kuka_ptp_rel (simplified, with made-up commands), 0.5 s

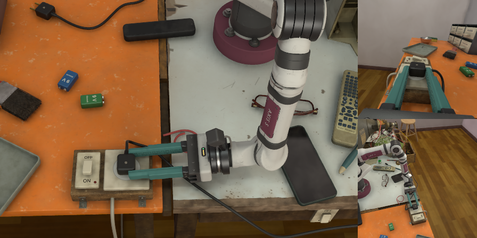R joints -37 71 101 -122 98 -38, 444 37 53, 65 -75 -14, -76 -65 1, 35. Camera 762 354 874, -45 -32 -83, -62 78 3

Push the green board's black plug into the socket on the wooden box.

PTP_REL {A1 -0.17, A2 -0.56, A3 0.42, A4 0.21, A5 0.01, A6 -0.15}
GRIP(53.8)
